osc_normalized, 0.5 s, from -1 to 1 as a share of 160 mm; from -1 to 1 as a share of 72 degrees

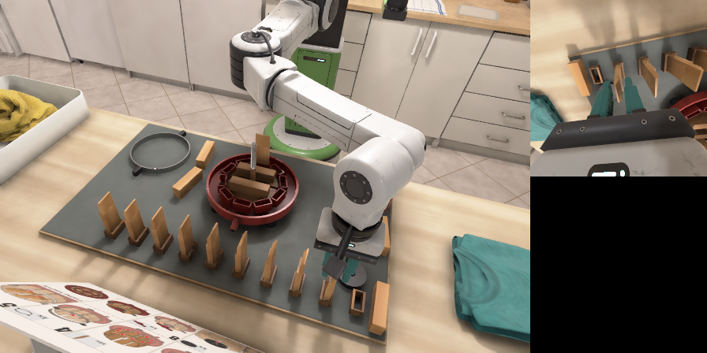R 962 166 110, 0 0 -100, -6 -100 0, 24. Base. Camera 1292 96 614, -71 -15 -69, -24 97 5

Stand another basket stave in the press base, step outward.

[-0.004, 0.003, 0.002, 0.000, 0.000, 0.000, 1.00, 0.000, 0.000, 0.000]
